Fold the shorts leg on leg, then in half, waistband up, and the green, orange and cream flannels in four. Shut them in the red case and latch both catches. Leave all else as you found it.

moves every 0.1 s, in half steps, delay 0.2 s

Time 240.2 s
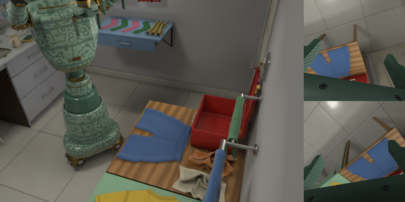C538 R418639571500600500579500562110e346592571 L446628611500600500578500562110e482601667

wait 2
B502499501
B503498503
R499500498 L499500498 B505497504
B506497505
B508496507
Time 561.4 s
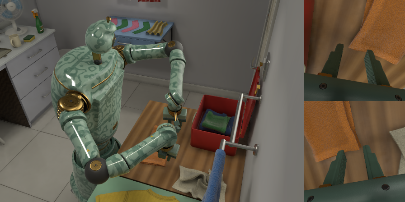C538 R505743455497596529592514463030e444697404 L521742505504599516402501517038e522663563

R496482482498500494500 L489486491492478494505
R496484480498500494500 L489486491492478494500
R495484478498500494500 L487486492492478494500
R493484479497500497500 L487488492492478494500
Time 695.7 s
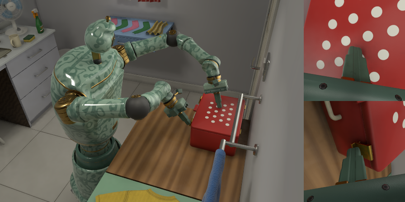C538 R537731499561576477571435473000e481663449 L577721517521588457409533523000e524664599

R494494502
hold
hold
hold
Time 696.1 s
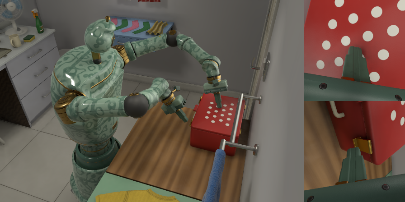C538 R534728500559577477572437472000e480660448 L577721517521588457409533523000e524665598

hold
R498498494503500503510 L498512494501500502510
R493494492506500504508 L499502496501500502508
R485490488508500504500 L496488501
R476486485510500505500 L490476508498502501504
R473482482510500505504 L491466511
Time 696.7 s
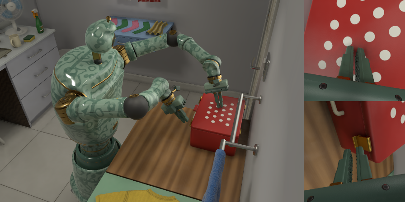C538 R533727499557579479574439471006e479660446 L578720517521588458408533523005e524664598

R474482479508500506514 L492466515500500500510
R472482473509500508500 L488470521503500501500
R470482466512498511510 L482472529505500503510
R464480455513498513500 L473472540505500503500
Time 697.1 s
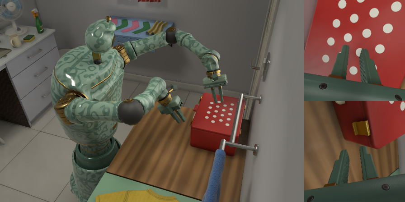C538 R528723495554583485576444466020e475659438 L576714520520588457408533524020e523661601

R461478445511498513510 L466474549505502503510
R457476440510498511500 L460474557507502502500e471472552
R455474435510498511510 L456474563507502502510
R454474431510498511500 L454474566505500503500
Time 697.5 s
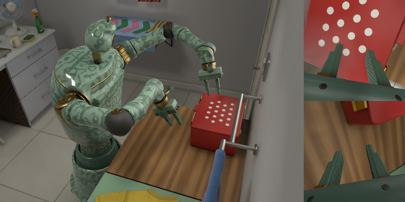C538 R520719484547588494581454463040e466658424 L570708529519590461408530525040e519657609

R454474431510498511510 L453476568505500503510
R457478434508498510500 L453478568505502503500
R461480439508500510510 L457480562505502503510
R468482447508500510500 L463484554505502503500
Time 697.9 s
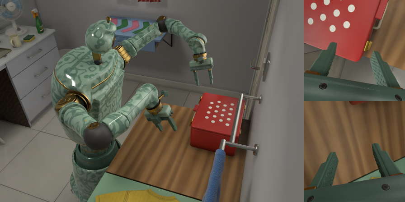C538 R510713469540592502585464462060e450660409 L560702544518592464408529527060e511653623

R472486454507498508510 L467488547505500503510
R479490467506498506500 L475492533505500503500
R487492481504500507500 L486494521505502503500
R495496491 L493496511
